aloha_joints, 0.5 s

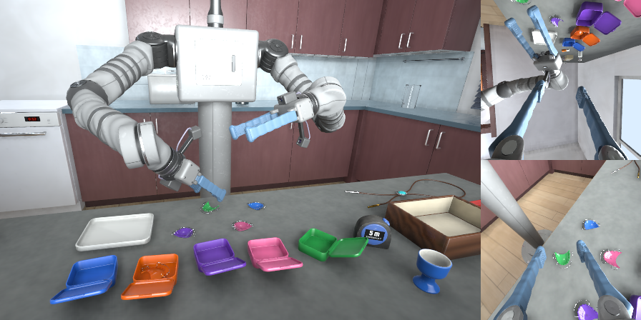R joints 61 32 -72 67 -100 108 -134, 505 -106 63, -47 58 -67, 78 63 0, 68. L joints 43 27 -39 96 110 -63 -36, 587 -35 240, 20 -93 -30, 97 16 17, 70. Camera 1125 -194 366, -91 26 -33, 26 96 3
[0.743, 0.467, -0.684, 1.682, 1.912, -1.093, -0.633, 0.56, 1.062, 0.550, -1.252, 1.174, -1.748, 1.889, -2.343, 0.55]

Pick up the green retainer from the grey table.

[0.743, 0.467, -0.684, 1.682, 1.912, -1.093, -0.634, 0.56, 1.021, 0.507, -1.278, 1.116, -1.757, 1.850, -2.381, 0.55]
